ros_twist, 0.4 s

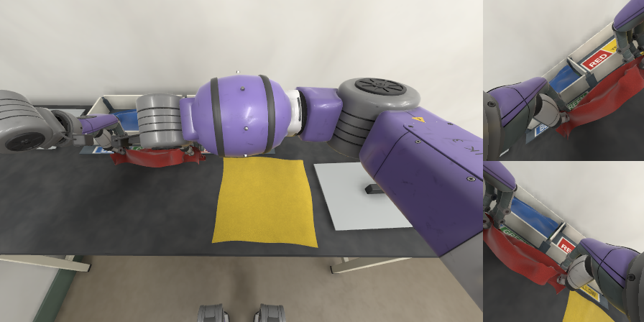R 476 133 94, 3 0 -100, 100 6 3, 1, tips 15 40 124, 21 55 125, 3 55 125, -13 50 122. L 478 313 94, 3 0 -100, -100 5 -3, 0, tips 15 -41 123, 22 -53 126, 5 -52 125, -12 -47 121. Base. Head 0 54. Camera 169 0 471, 58 0 -81, 0 -100 0

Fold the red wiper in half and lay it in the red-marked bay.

right_twist: {linear: {x: -0.006, y: 0.006, z: -0.094}, angular: {x: 0.00, y: 0.00, z: 0.00}}
right_gripper: {position: 0.000}
right_thumb: {thumb_x: 0.000, thumb_y: 0.000, thumb_z: 0.000}
right_index: {index_x: 0.000, index_y: 0.000, index_z: 0.000}
right_middle: {middle_x: 0.000, middle_y: 0.000, middle_z: 0.000}
right_ring: {ring_x: 0.000, ring_y: 0.000, ring_z: 0.000}
left_twist: {linear: {x: -0.007, y: 0.008, z: -0.095}, angular: {x: 0.00, y: 0.00, z: 0.00}}
left_gripper: {position: 0.000}
left_thumb: {thumb_x: 0.000, thumb_y: 0.000, thumb_z: 0.000}
left_index: {index_x: 0.000, index_y: 0.000, index_z: 0.000}
left_middle: {middle_x: 0.000, middle_y: 0.000, middle_z: 0.000}
left_ring: {ring_x: 0.000, ring_y: 0.000, ring_z: 0.000}
cmd_vel: {linear: {x: 0.000, y: 0.000}, angular: {z: 0.000}}
head: {pan: 0.00, tilt: 0.00}
